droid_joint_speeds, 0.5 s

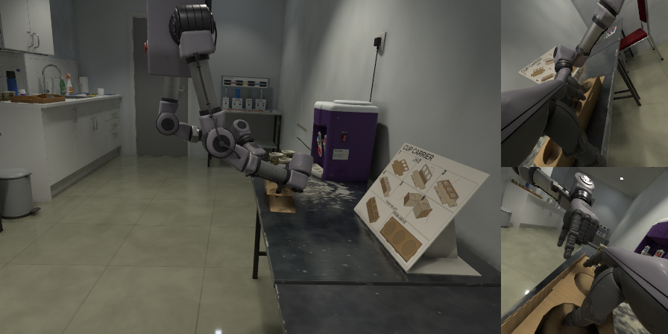R joints 8 4 62 -114 82 83, 398 -56 790, -11 40 -91, 16 91 39, 60, tips 16 0 124, 26 106 124, 5 44 74, -11 40 66, -27 38 59. L joints -14 -4 98 -134 70 99, 333 20 820, 8 -21 -97, -37 90 -23, 72, tips 15 12 123, 26 -106 124, 5 -44 74, -11 -40 66, -27 -37 60. Torso joints 521. Base. Camera -81 -1243 1192, 29 93 -25, 96 -28 5

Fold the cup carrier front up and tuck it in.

[-0.01, 0.00, 0.00, -0.01, -0.02, -0.06, 0.37, 0.000, 0.000, 0.000, 0.000, 0.000, 0.000, 0.000, 0.000, 0.000, 0.000, 0.000, 0.000, 0.000, 0.000, 0.000, 0.00, 0.00, 0.00, 0.00, -0.01, 0.00, 0.25, 0.000, 0.000, 0.000, 0.000, 0.000, 0.000, 0.000, 0.000, 0.000, 0.000, 0.000, 0.000, 0.000, 0.000, 0.000, 0.000, 0.000, 0.000, 0.000]
